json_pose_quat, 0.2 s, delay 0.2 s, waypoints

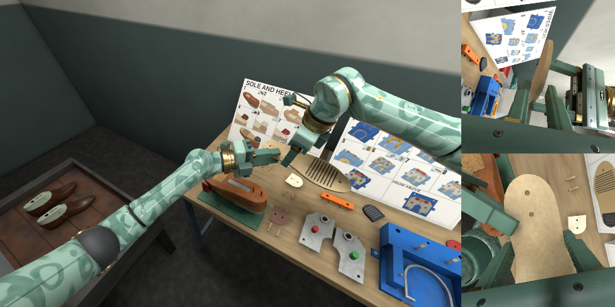R 496 -175 1045, 13 18 -97, 81 -58 0, 68. L 495 -127 1039, 17 -99 -2, -1 -2 100, 22. Base. Head 0 46. Camera 131 0 1425, 70 0 -72, 0 -100 0
{"right": {"position": [0.496, -0.175, 1.045], "rotation": [0.053, -0.885, -0.452, -0.100], "gripper": 0.068}, "left": {"position": [0.495, -0.127, 1.039], "rotation": [0.699, 0.710, 0.056, 0.062], "gripper": 0.022}, "base": [0.000, 0.000, 0.000], "head": [-0.001, 0.799]}

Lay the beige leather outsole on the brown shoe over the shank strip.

{"right": {"position": [0.496, -0.175, 1.046], "rotation": [0.053, -0.884, -0.453, -0.100], "gripper": 0.058}, "left": {"position": [0.491, -0.105, 1.040], "rotation": [0.700, 0.709, 0.057, 0.063]}, "base": [0.000, 0.000, 0.001], "head": [-0.003, 0.798]}
